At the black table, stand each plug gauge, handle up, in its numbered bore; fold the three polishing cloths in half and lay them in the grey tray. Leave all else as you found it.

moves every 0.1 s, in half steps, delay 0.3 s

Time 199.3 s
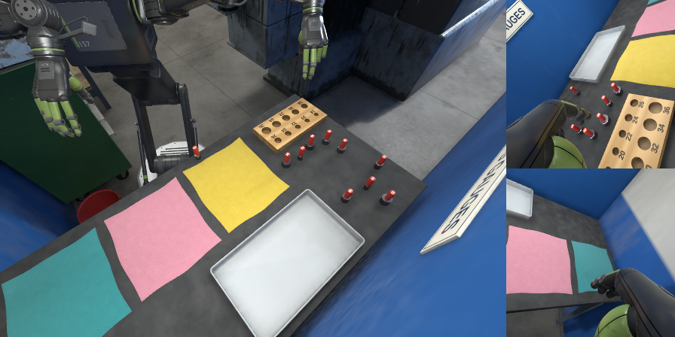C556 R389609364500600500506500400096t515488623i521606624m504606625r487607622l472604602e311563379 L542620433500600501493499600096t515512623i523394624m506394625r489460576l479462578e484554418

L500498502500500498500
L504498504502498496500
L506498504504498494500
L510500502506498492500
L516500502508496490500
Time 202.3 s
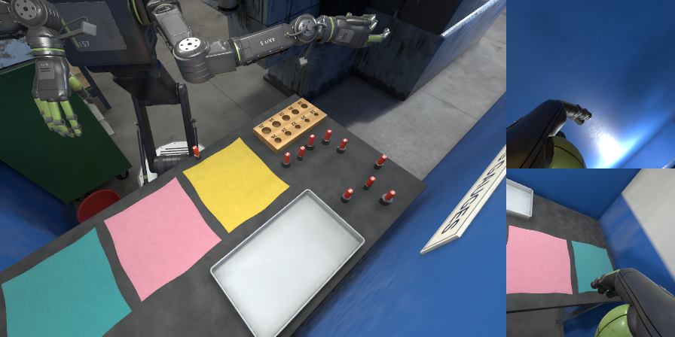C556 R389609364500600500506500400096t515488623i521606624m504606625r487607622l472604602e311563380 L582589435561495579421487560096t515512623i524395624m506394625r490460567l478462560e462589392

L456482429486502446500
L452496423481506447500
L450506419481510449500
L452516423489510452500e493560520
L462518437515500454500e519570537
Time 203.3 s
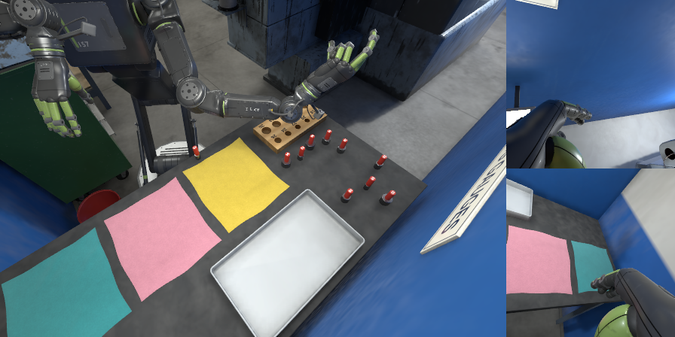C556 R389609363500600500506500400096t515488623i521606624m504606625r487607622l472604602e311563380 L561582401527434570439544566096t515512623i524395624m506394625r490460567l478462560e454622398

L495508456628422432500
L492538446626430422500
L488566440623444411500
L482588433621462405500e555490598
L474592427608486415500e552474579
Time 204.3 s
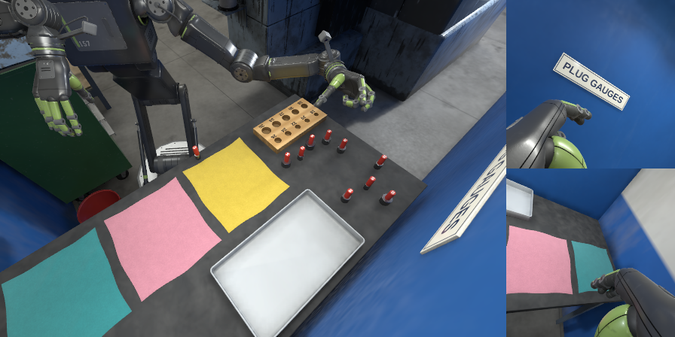C556 R389609364500600500506500400096t515488623i521606624m504606625r487607622l472604602e310563380 L553607366451521416425539554096t515512623i524395624m506394625r490460567l478462560e491629446

L498450506542502499500
L511436534544498483500e535410525
L518426559549494469500e533402541
L522428571547490459500e525410547
L520436569543490457500e515420546
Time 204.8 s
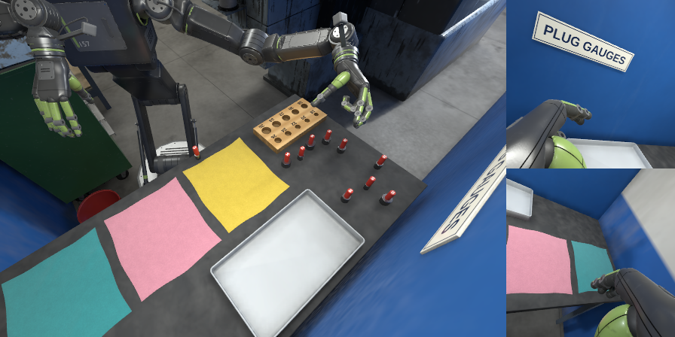C556 R389609363500600500506500400096t515488623i521606624m504606625r487607622l472604602e310563380 L550603361444552436430511570096t515512623i524395624m506394625r490460567l478462560e499612446

L514454556537492459500e509436542
L509476540529496465500e505452538
L505496524523500473500e501466532
L502508514519502479500e499472524
L502518508514504482500e501478520
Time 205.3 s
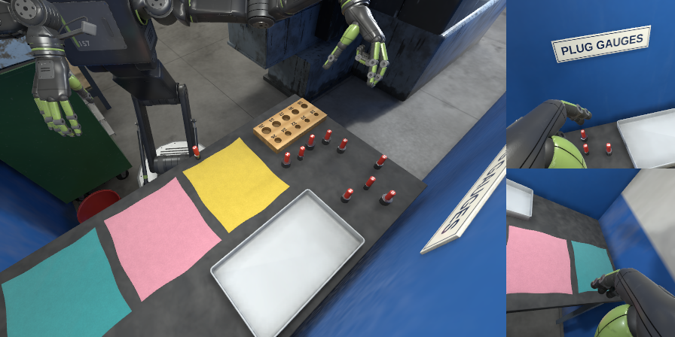C556 R389609364500600500506500400096t515488623i521606624m504606625r487607622l472604602e310563380 L557589378475589461427509568096t515512623i524395624m506394625r490460567l478462560e506589459

Re504502498 L500526508512506484500e499486518
L500528510510504488500
L502532512510504488500
L502538514512504490500
L502536516510504492500e500498512
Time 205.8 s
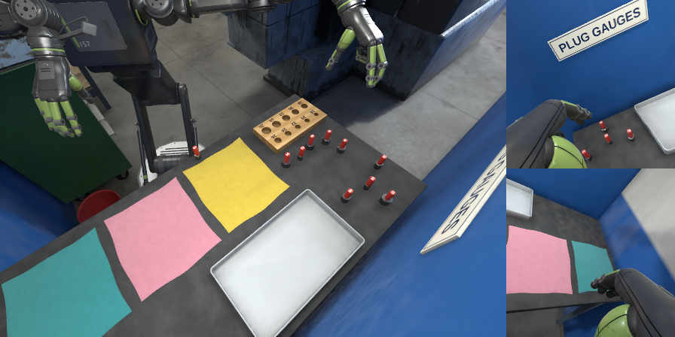C556 R389609363500600500506500400096t515488623i521606624m504606625r487607622l472604602e310563380 L559594382490597476431511572096t515512623i524395624m506394625r490460567l478462560e505581466

L503536518510504494500
L503534520510502494500
L503536522508502494500
L501536524508502496500e500498512
L501532524508502498500e500504508
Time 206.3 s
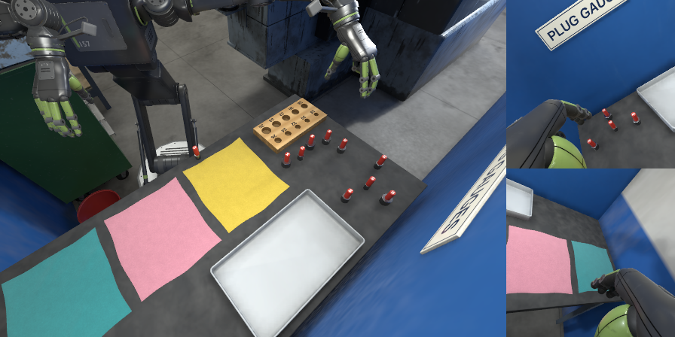C556 R389609364500600500506500400096t515488623i521606624m504606625r487607622l472604602e310563380 L561605386497599486434508575096t515512623i524395624m506394625r490460567l478462560e505578471

L501530524506500498500e500502510
L501530524506500498500
L499526522506500498500
L499524522506500500500
L499522522504500500500
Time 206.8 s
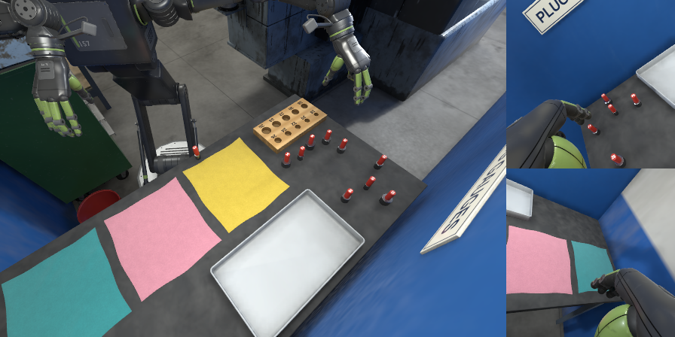C556 R389609363500600500506500400096t515488623i521606624m504606625r487607622l472604602e310563379 L563615392500600494435505576096t515512623i524395624m506394625r490460567l478462560e504576475

L499520520504500500500
L500516516
L500514514502500500500
L500510512502500498500
L498506510e500508504
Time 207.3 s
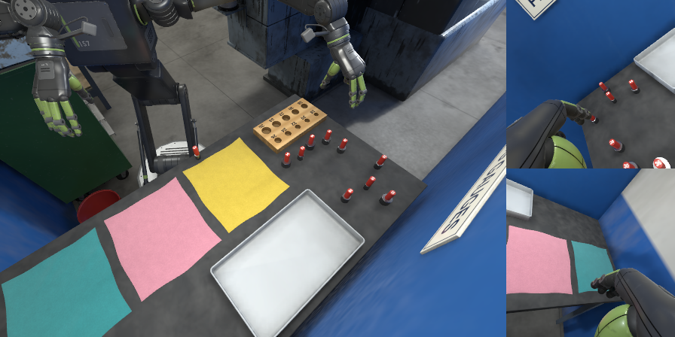C556 R389609364500600500506500400096t515488623i521606624m504606625r487607622l472604602e310563379 L563622397500600498435501576096t515512623i524395624m506394625r490460567l478462560e503575478

L498502508502500500500
L496500504
hold
hold
hold
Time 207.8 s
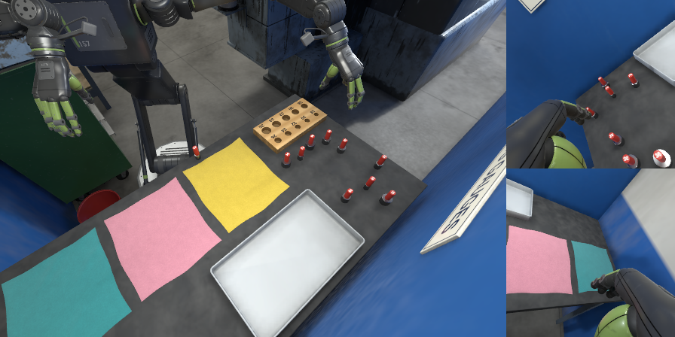C556 R389609364500600500506500400096t515488623i521606624m504606625r487607622l472604602e310563379 L564625400500600500436500576096t515512623i524395624m506394625r490460567l478462560e503575480

L498496504
L498498504t500492501i500511501m500508500
L498504502t500488501i500515501m500512500
L500510500t500487501i500513500m500512500
L502518498t500488500i500511500m500512500
L502526496t500487500i500512500m500512500
L504536494t500487500i500512500m500512500
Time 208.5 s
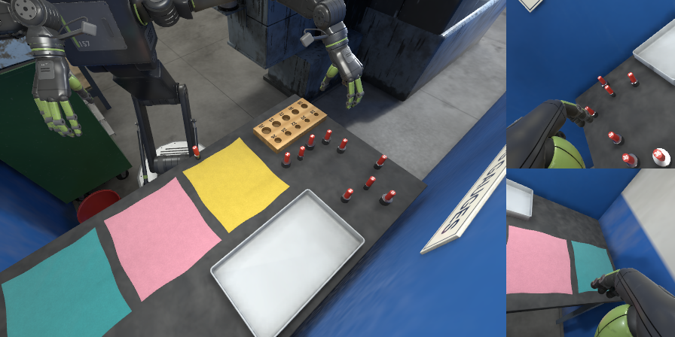C556 R389609364500600500506500400096t515488623i521606624m504606625r487607622l472604602e310563379 L564626400500600500436500576087t515505624i524405626m506401625r490460567l478462560e503575480

L504542494t500489500i500505500m500512500
L504548494t500496500i500504500m500505500
L506550494t500497500m500504500
L504552494t500500499i500502500l501499499
L502552496t500492499i500505499m500505499r500499498l501499498
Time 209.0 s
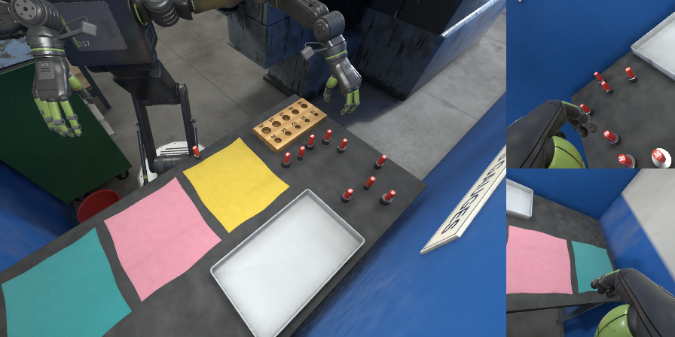C556 R389609363500600500506500400096t515488623i521606624m504606625r487607622l472604602e310563379 L565635398500600500436500576050t515486624i524422625m506420625r490460567l478462560e504577477

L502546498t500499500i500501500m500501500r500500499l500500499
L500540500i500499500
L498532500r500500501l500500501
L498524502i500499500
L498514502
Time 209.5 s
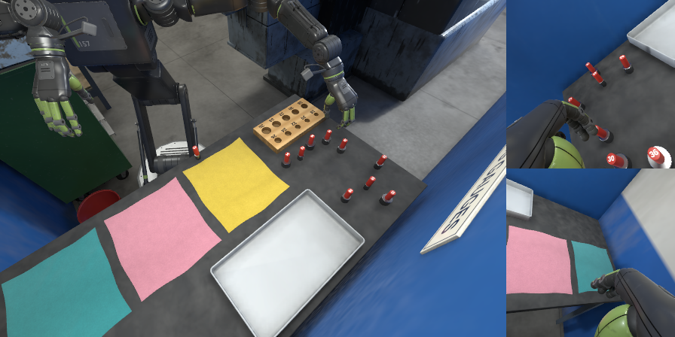C556 R389609363500600500506500400096t515488623i521606624m504606625r487607622l472604602e310563379 L567649397500600500436500577039t515480624i524426625m506425625r490460565l479461559e505581472

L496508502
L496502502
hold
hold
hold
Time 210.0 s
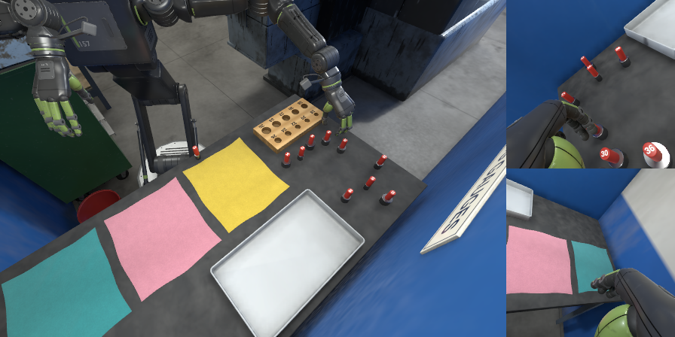C556 R389609364500600500506500400096t515488623i521606624m504606625r487607622l472604602e310563379 L567656396500600500436500576044t515483624i524424625m506424625r490460566l478461560e505583469

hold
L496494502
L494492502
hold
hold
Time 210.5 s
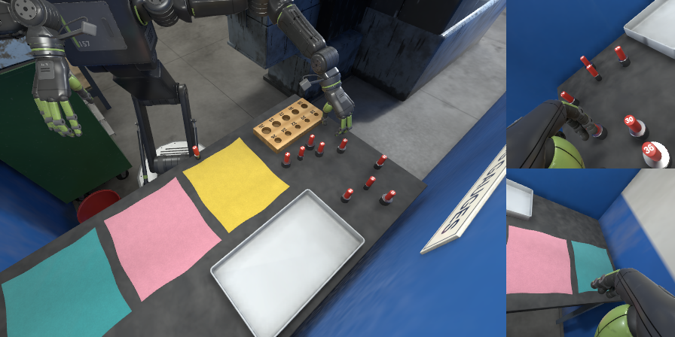C556 R389609363500600500506500400096t515488623i521606624m504606625r487607622l472604602e310563379 L567656396500600500436500576044t515483624i524424625m506424625r490460566l478461560e505583469

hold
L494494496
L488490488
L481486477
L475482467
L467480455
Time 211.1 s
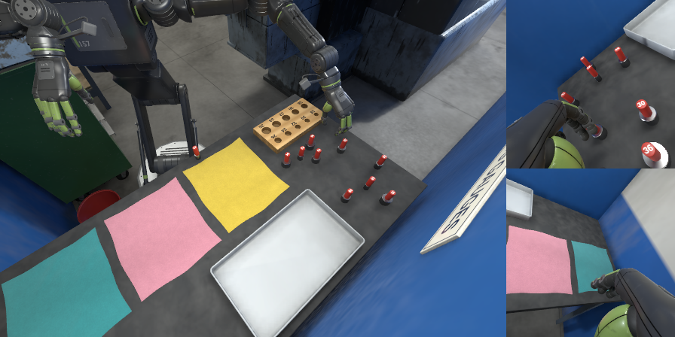C556 R389609364500600500506500400096t515488623i521606624m504606625r487607622l472604602e310563379 L567656396500600500436500576044t515483624i524424625m506424625r490460566l478461560e505583470

L461482447
L462490445
L463500447
L469510457
L479518471
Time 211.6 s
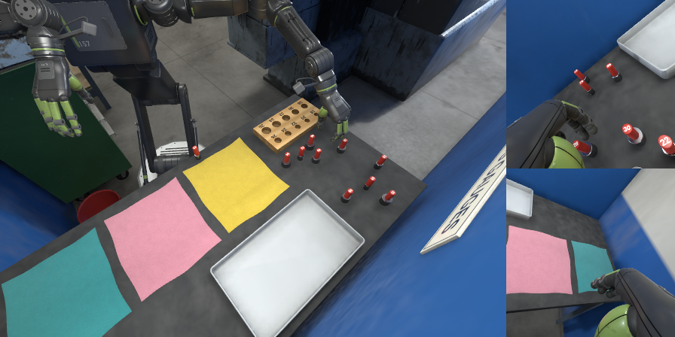C556 R389609364500600500506500400096t515488623i521606624m504606625r487607622l472604602e310563379 L560652385500600500435500576044t515483624i524424625m506424625r490460566l478461560e506585467

L488518488
L494512498
L496504502
hold
hold
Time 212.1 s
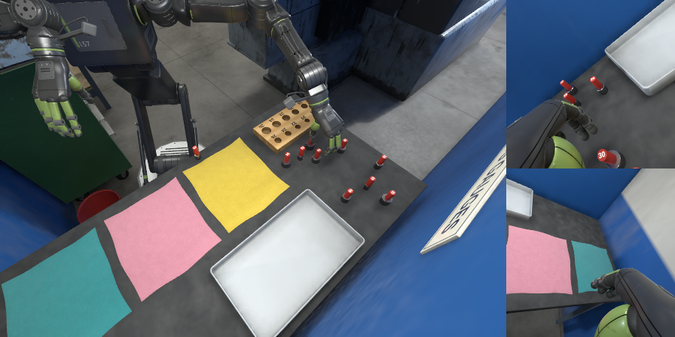C556 R389609363500600500506500400096t515488623i521606624m504606625r487607622l472604602e310563379 L554656375500600500435500576044t515483624i524424625m506424625r490460566l478461560e506589460

hold
L498502502
L500510502
L500520504
L498526504
L496528502
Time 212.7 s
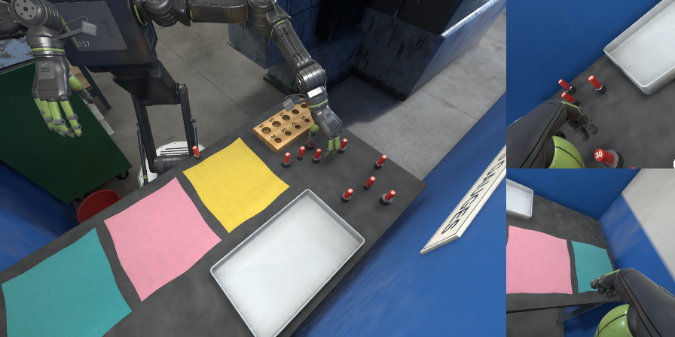C556 R389609364500600500506500400096t515488623i521606624m504606625r487607622l472604602e310563380 L554657375500600500435500576044t515483624i524424625m506424625r490460566l478461560e506589460

L498524502
L498518502
L498510502
hold
hold
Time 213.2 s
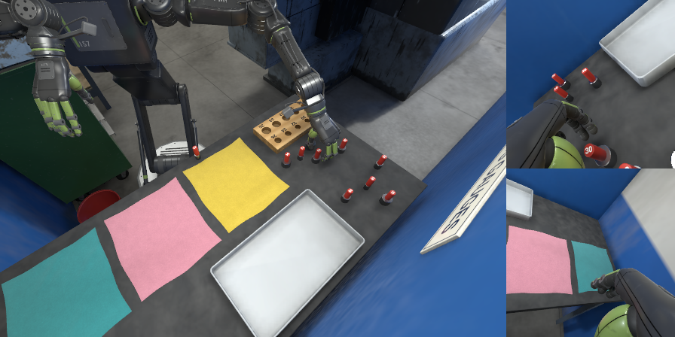C556 R389609363500600500506500400096t515488623i521606624m504606625r487607622l472604602e310563380 L554664375500600500435500576044t515483624i524424625m506424625r490460566l478461560e505592458

hold
Lt500495500i500505500m500505500
hold
Lt500495500i500505500m500505500
Lt500496500i500505500m501505500
Lt500496500i500505500m501505500
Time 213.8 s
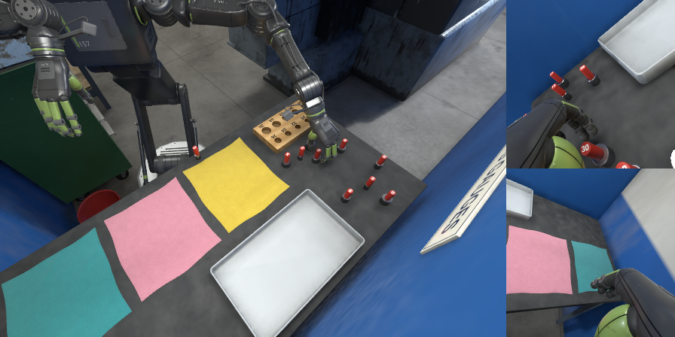C556 R389609364500600500506500400096t515488623i521606624m504606625r487607622l472604602e310563380 L554666375500600500435500576039t515480624i524426625m506427625r490460566l478461560e505592458

Lt500496500i500505500m500505500
Lt500496500i500505500m500505500
Lt500496500i500505500m500505500
Lt500496500i500505500m500505500
Lt500496500i500505500m500505500
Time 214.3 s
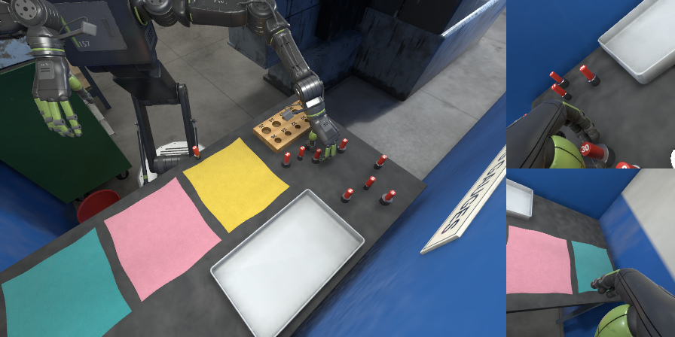C556 R389609364500600500506500400096t515488623i521606624m504606625r487607622l472604602e310563380 L554666375500600500435500576025t515474624i524434625m506434625r490460566l478461560e505592458

Lt500496500i500505500m500505500
Lt500496500i500505500m500505500
Lt500498500i500505500m500501500
Lt499500500i500505500m500500499
Lt500497499i500501499m500503498
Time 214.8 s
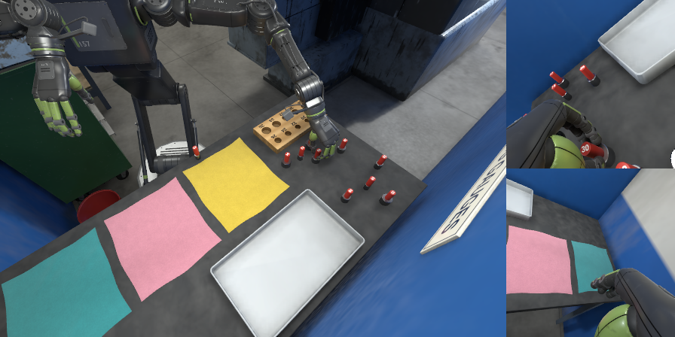C556 R389609364500600500506500400096t515488623i521606624m504606625r487607622l472604602e310563380 L554666375500600500435500576013t515469625i524442625m507441626r490460566l478461560e505592458

Lt501489497i499504498m499508497r500500499l501500499
Lt502482494i498506497m499510496r500500497l501500497
hold
Lt501483494i498507497m500509496r500500497l501500497
Lr500500497l501500498
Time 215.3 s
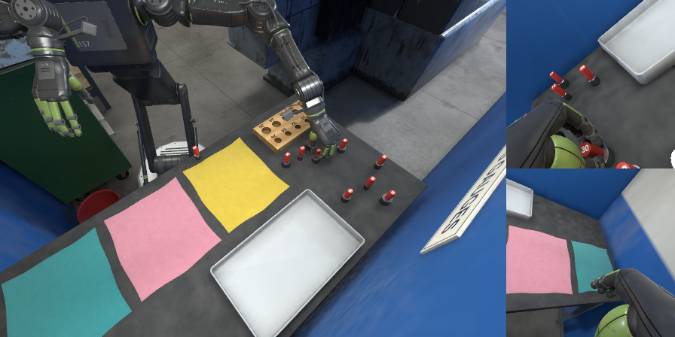C556 R389609363500600500506500400096t515488623i521606624m504606625r487607622l472604602e310563380 L554666375500600500435500576009t515468624i524445625m506442626r490460566l479461559e505592458

Lm500510496l500500498
Lt501483494r500500497l500500498
Ll500500498
L498492502t500483494r500499497l500499498
L498484502r500499497l500499498
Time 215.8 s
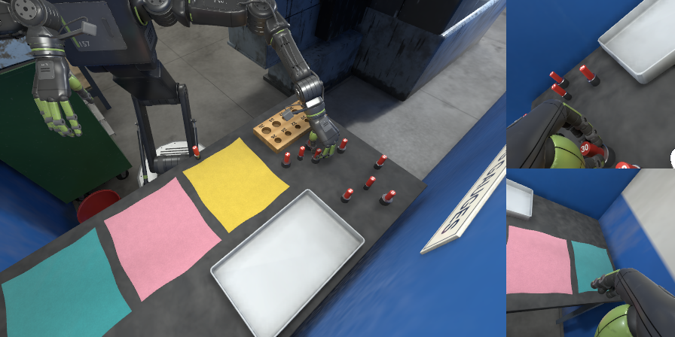C556 R389609364500600500506500400096t515488623i521606624m504606625r487607622l472604602e310563380 L554666375500600500435500576008t516467624i523445625m507442626r490460561l479461555e505592458

L498468502
L496454502
L498436502r500499499l500499499
L496424504t501481493i498508497m498512494
L493426520t501479492i498509496m498513493r500499499l500499499
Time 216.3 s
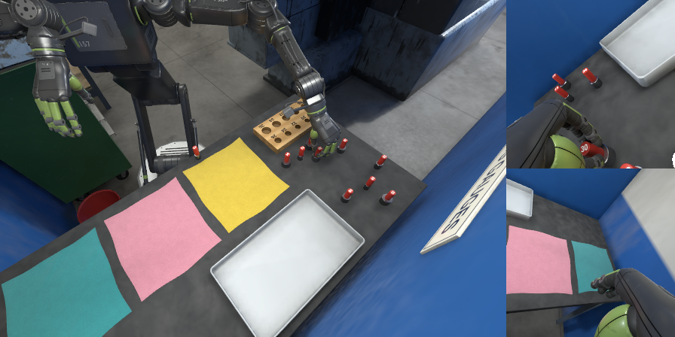C556 R389609363500600500506500400096t515488623i521606624m504606625r487607622l472604602e310563380 L554662375500600500435500576008t516467624i523445625m507442626r490459557l478460552e505591459

L487442548t501478492i498510496r500499499
L482462574m500513494
L477482589r499499499e490452574
L477492591
L477496591
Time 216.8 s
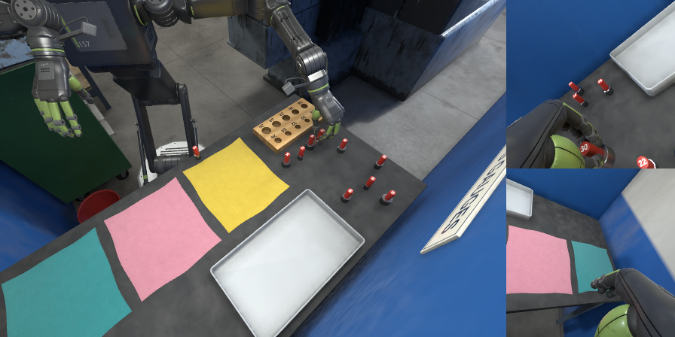C556 R389609363500600500506500400096t515488623i521606624m504606625r487607622l472604602e310563380 L552646382501600500435500576007t516466624i523445625m505443625r490458556l478458551e506584467

L475498593
L475498591
L477496591
L477498593
L478508585e466484555
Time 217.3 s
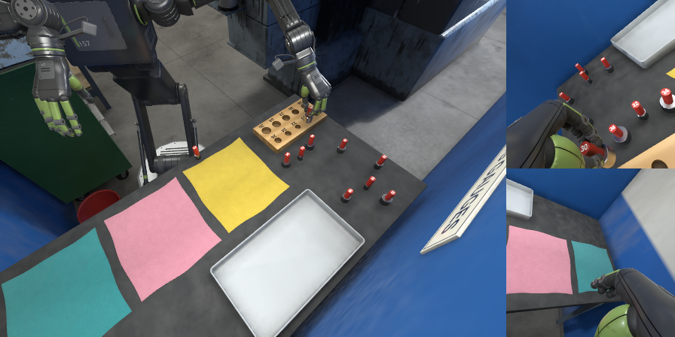C556 R389609364500600500506500400096t515488623i521606624m504606625r487607622l472604602e310563379 L546645407500600500435500576007t516466624i524446625m506442626r489457556l478458551e500570487

L480524571
R498498502 L487536550
L493540528
L496536510
L496524502
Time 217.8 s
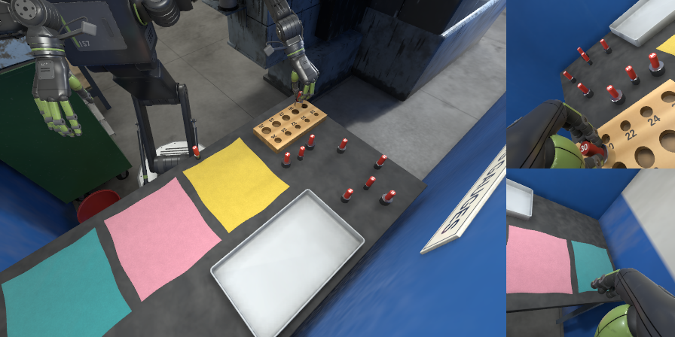C556 R389609364500600500506500400096t515488623i521606624m504606625r487607622l472604602e310563379 L541649429500600500435500576007t516466624i524446625m506442626r489457556l478458551e491563502

L496512502
hold
hold
hold
hold
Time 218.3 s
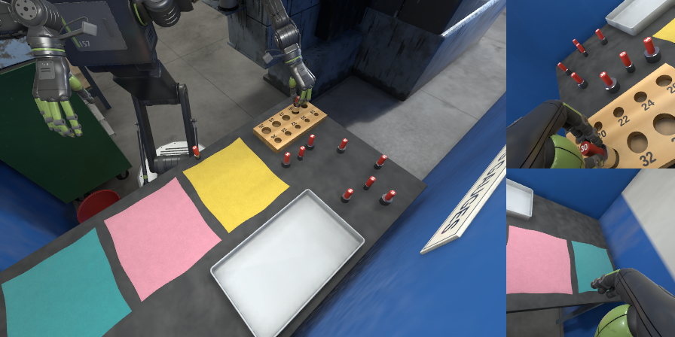C556 R389609364500600500506500400096t515488623i521606624m504606625r487607622l472604602e310563379 L541657431500600500435500576007t516466624i524446625m506442626r489457556l478458551e492564502

hold
Lt500479492i498509497
L498498500
hold
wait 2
L494498500498500498500
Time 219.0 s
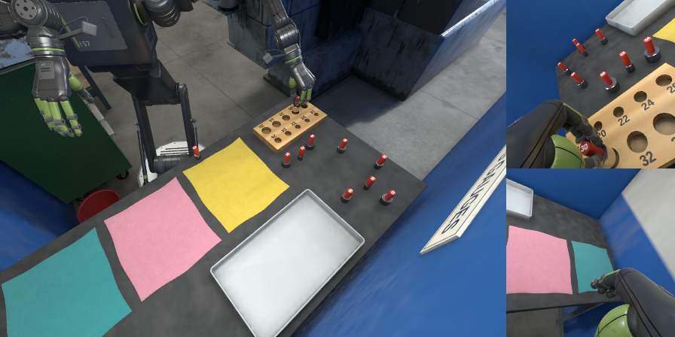C556 R389609364500600500506500400096t515488623i521606624m504606625r487607622l472604602e310563379 L541657431500600500435500576007t515466624i524446625m506442626r489457556l478458551e492564502

L492500500498500496500
L492502502498500494500
L492502504496500494500
L492500502496500494500
L494498500
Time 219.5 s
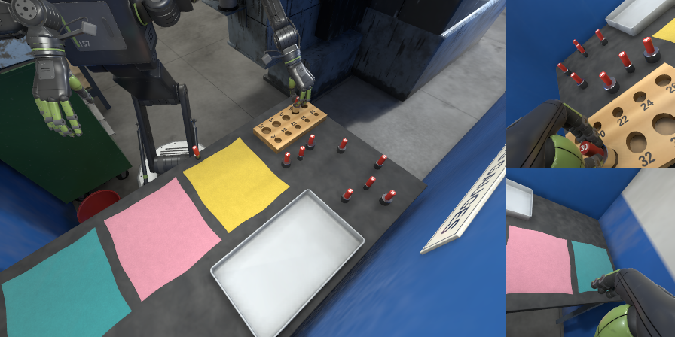C556 R389609364500600500506500400096t515488623i521606624m504606625r487607622l472604602e310563379 L540657431501600499435501576007t515466624i524446625m506442626r489457556l478458551e492565502

L496498502500500498500
hold
hold
hold
L498498500
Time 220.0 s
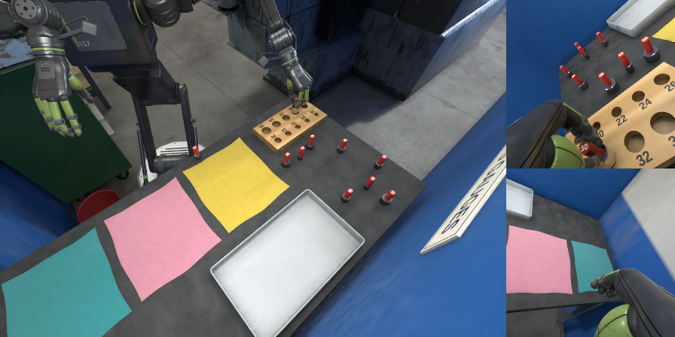C556 R389609364500600500506500400096t515488623i521606624m504606625r487607622l472604602e310563379 L540658431506600498436505576007t515466624i524446625m506442626r489457556l478458551e491569506

L500498500
hold
L498498502
L498500502
hold
L496500500m499514492
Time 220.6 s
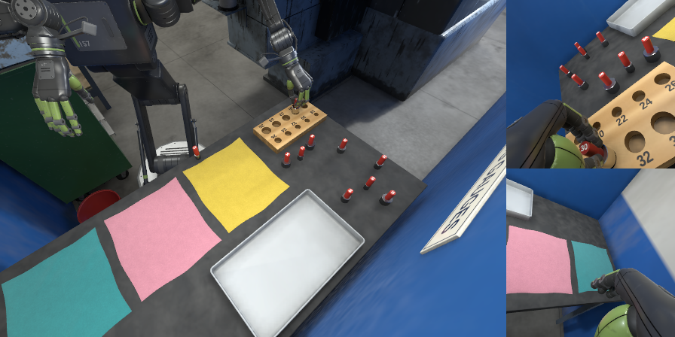C556 R389609364500600500506500400096t515488623i521606624m504606625r487607622l472604602e310563379 L540659431506600498436505576007t515466624i524446625m506442626r489457556l478458551e491569505

L496500502
L498500502
L498500502
hold
L498500500
